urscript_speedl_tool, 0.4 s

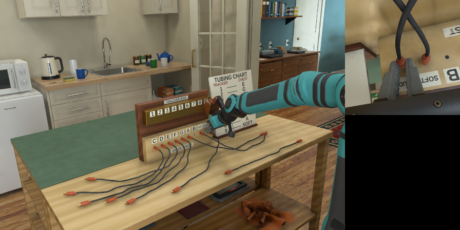R 152 493 1307, -43 67 60, -81 0 -59, 11. Base. Camera 568, -1 30 95, 100 4 0

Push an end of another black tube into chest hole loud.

speedl(in_tool([-0.014, 0.000, 0.015, 0.00, 0.00, 0.00]), a=5)
rq_move(255)
set_base([0.000, 0.000, 0.000])
